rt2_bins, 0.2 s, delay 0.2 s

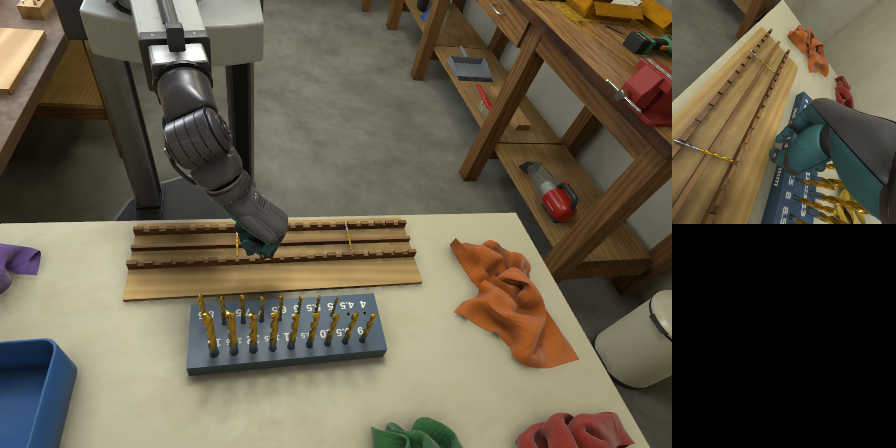R 568 174 886, 14 -17 -98, 24 96 -13, 0, tips 20 36 123, 21 61 122, 6 29 74, -9 26 81, -17 28 71. Base. Camera 988 141 1468, -61 24 -75, 19 97 15

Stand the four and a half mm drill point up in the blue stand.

0 116 118 118 139 152 139 255 128 128 128 128 128 128 128 128 128 128 128 128 128 128 128 128 128 128
